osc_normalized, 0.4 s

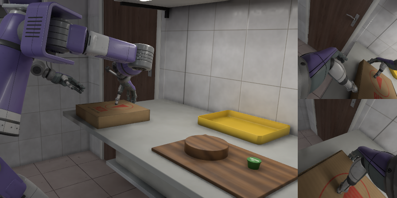R 584 -85 58, -12 15 -98, 99 -3 -13, 96, tips 15 -10 123, 21 107 124, 4 106 125, -13 106 122. L 483 148 123, 9 -87 -49, -96 -21 19, 90, tips 15 6 125, 21 -99 126, 4 -99 125, -12 -100 122. Base. Camera -577 -917 381, 85 49 -21, 51 -86 3

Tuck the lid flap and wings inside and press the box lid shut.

[0.005, -0.005, 0.022, 0.000, 0.000, 0.000, -1.00, 0.007, -0.006, -0.004, 0.000, 0.000, 0.000, 0.000, 0.000, 0.000, 0.000, 0.000, 0.000, 0.000, 0.000, 0.000, 0.000, 0.000, 0.000, -0.87, 0.000, 0.000, 0.000, 0.000, 0.000, 0.000, 0.000, 0.000, 0.000, 0.000, 0.000, 0.000, 0.000, 0.000, 0.000]
